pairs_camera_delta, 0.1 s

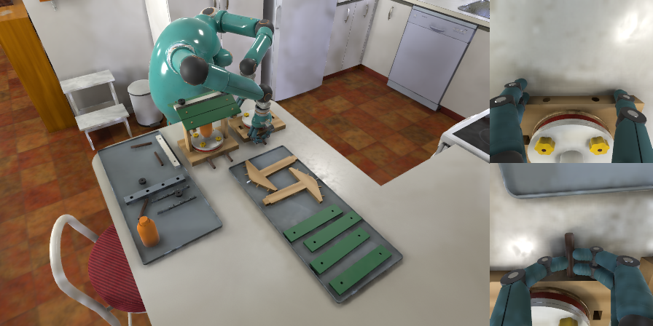R 70 -99 1361, 0 72 69, -86 35 -37, 4, tips 0 -12 129, 12 10 130, -12 9 130. L 12 -241 1489, 0 72 69, 91 -29 30, 126, tips 0 76 146, 12 -74 147, -12 -74 146. Base. Camera 874, 0 -72 -69

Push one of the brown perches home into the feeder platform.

R: position x=-1 y=-1 z=+1 rotation rx=-0.1 ry=-0.1 rz=-0.1 grip=-4 thumb thumb_x=+0 thumb_y=+5 thumb_z=-2 index index_x=+0 index_y=-4 index_z=-2 middle middle_x=+0 middle_y=-5 middle_z=-2 | L: position x=+0 y=-8 z=-4 rotation rx=-0.5 ry=+0.2 rz=+0.2 thumb thumb_x=+0 thumb_y=+0 thumb_z=+0 middle middle_x=+0 middle_y=+0 middle_z=+0 | base forward=+0 left=+0 turn_left=+0.0
